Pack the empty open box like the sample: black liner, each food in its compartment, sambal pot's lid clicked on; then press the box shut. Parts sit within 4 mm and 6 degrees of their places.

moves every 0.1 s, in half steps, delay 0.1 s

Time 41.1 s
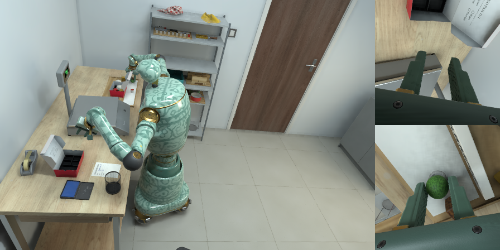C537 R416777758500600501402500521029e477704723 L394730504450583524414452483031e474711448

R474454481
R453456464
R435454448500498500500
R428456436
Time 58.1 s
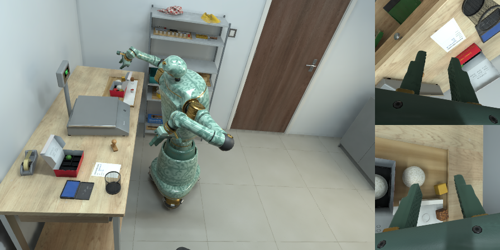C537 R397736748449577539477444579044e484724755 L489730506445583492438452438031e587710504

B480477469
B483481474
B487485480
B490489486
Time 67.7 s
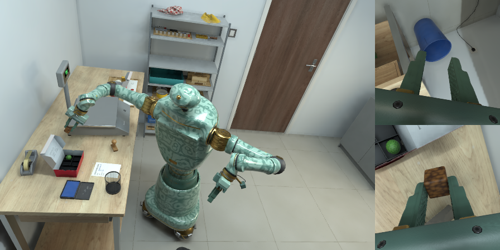C537 R368744521451585481413452511029e410714597 L571730418457583464480452414031e656710469

R499500502 B512514518
B509511514
B506507509
B503503505
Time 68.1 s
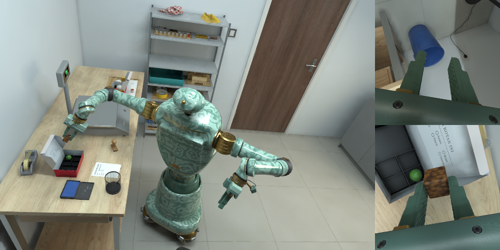C537 R373744505452585479412452507029e411714586 L581730413459583462484452413031e662710468

hold
hold
hold
hold
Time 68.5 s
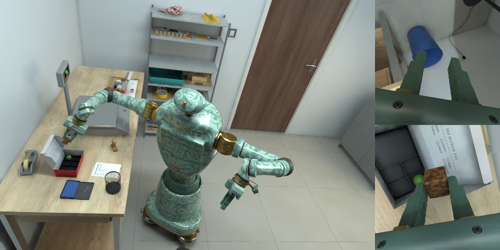C537 R373744504452585478412452507029e411714585 L581730413459583462485452413031e662710468

R505512504507500490500
R511526505517498480500
R513532506522498476500
R513532506523498474500
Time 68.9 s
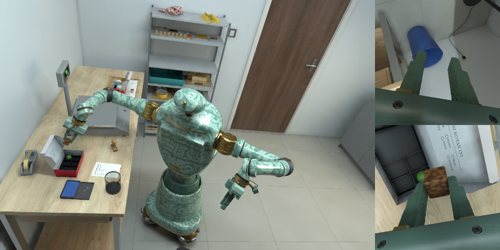C537 R375747505460590485408460503029e409712582 L581730413459583462485452413031e662710468

R512532508521500473500
R512532508520500475500
R512532508522498476500
R513528506520498475500
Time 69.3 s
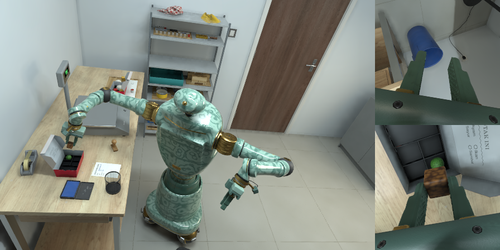C537 R377754506478598499402478497029e407708575 L581730413459583462485452413031e662710468

R515528507520500475500
R514528509520500475500
R512528508520498475500e493478456 Le500502500
R511526505520498477500
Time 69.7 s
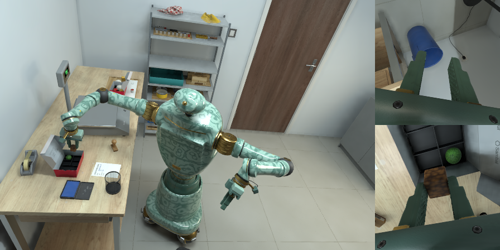C537 R380761508497599514400498494029e405705567 L581730413459583462485452413031e662711468

R507514504513500485500
hold
hold
hold
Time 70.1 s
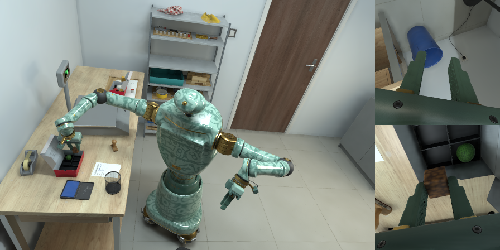C537 R381763508506597522400507494029e405704563 L581730413459583462485452413031e662711468

R499526502497498501500
R499554502
R501566503498498499500e497506495
R502562501e499496491
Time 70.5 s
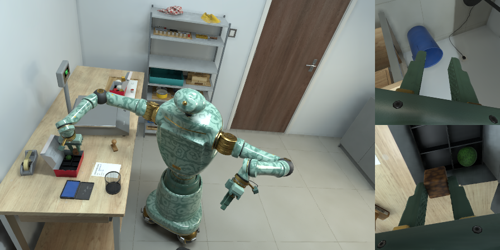C537 R381771508505598521400507493029e405705562 L581730413459583462485452413031e662711468

R500548500e499496489
R499534502e499500491
R499516502
hold
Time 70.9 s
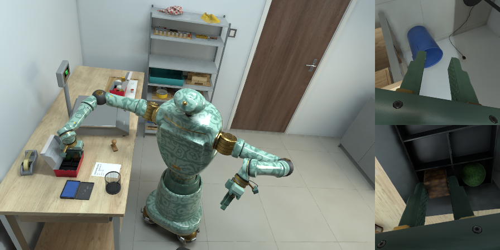C537 R381780509506598521401507493029e405705561 L581730413459583462485452413031e662711468

hold
R500500500500500500507
hold
hold
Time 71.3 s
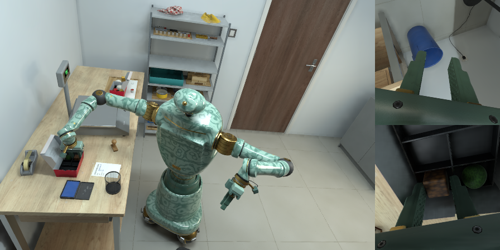C537 R381780508505598521401507493036e405705560 L581730413459583462485452413031e662711468

hold
R502494501
R502488501
R499472502
R499452502
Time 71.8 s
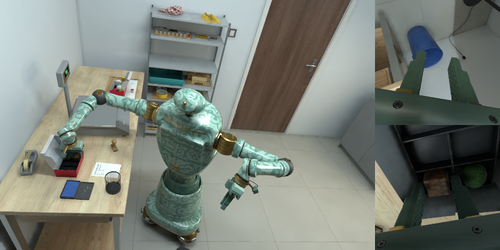C537 R381779508505598521401507492036e405704561 L581730413459583462485452413031e662711468

R500444500498502499500
R502446501497502501500
R503448503495504503513
R507446504489508503500
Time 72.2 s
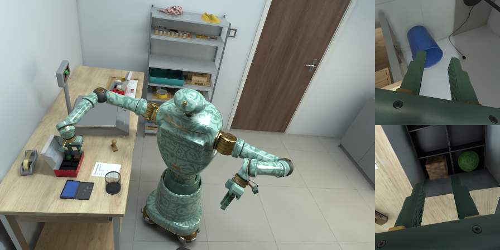C537 R381768508505598519400506493037e405701565 L581730413459583462485452413031e662711468

R514442509484510503528
R522436515482512505500
R527438521480512504500
R528448524482512505500
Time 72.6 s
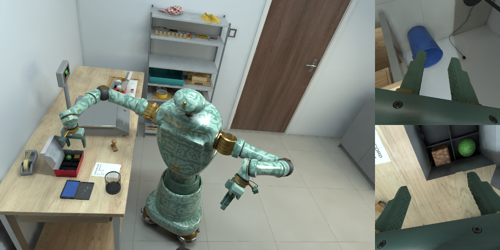C537 R385755510503600506400503501077e408706577 L581730413459583462485452413031e662711468

R523466520487510502500
R512484510
R503496503
hold
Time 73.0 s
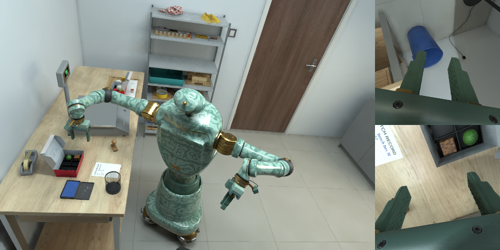C537 R389749513502600498400502506077e409712581 L581730413459583462485452413031e662711468

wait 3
R500498500
hold
R499498502
hold
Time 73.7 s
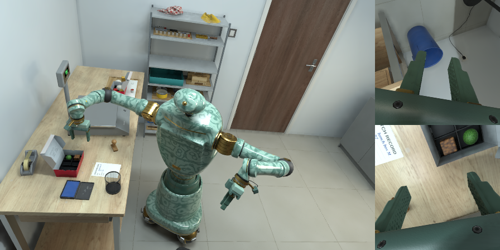C537 R389749513502600498400502506077e409712581 L581730413459583462485452413031e662711468

hold
hold
B498498497
B495494492
B490489486
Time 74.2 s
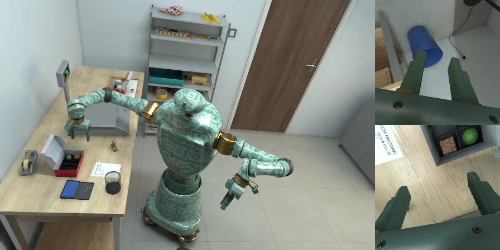C537 R388749515502600499400502506077e409712584 L580731413459583462484452413031e661711468

B486484480
B483479475
B479476470
B476472465
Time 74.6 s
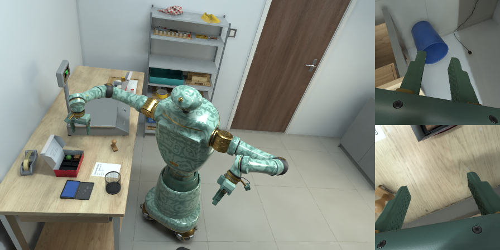C537 R382749534502600498401502512077e407712603 L568730420457583464479452415031e651711470

R501498503 B472469460
B470466456
B467464453
B465462451
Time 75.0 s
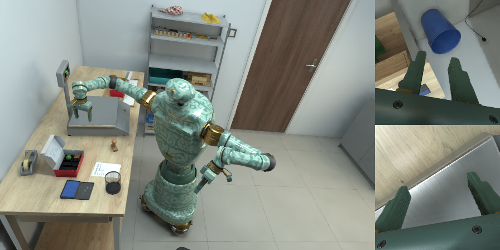C537 R375749570502600498403502524077e408712638 L546730435453583470469452418031e633711475

B463460449
B463459447
B463458446
B462458447
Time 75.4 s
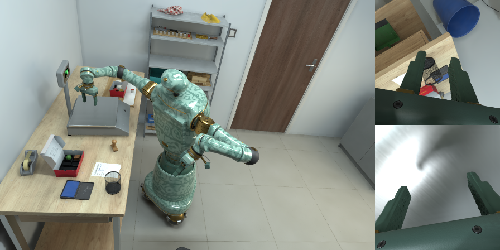C537 R372749617501600498408502539077e415712680 L520730458449583477457452423031e612711485

B463459448
B464461449
B465462450
B467464453
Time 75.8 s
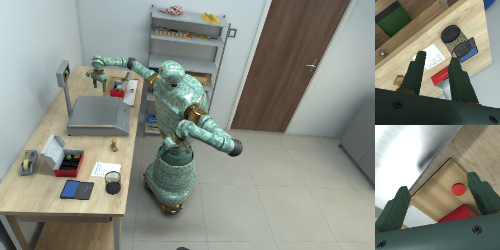C537 R376749665501600497415502552077e428712719 L499730485446583485446452431031e594711497

B470466456
B473469460
B475472465
B479476470
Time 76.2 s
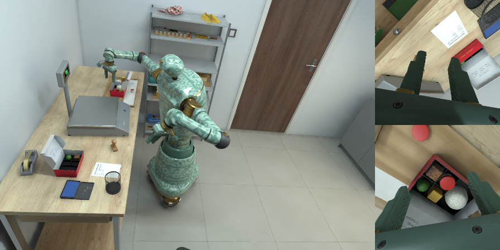C537 R385749703501600497422502562077e442712749 L484730509445583492437452438031e580711509

B483480475
B486484480
B490488486
B494493492
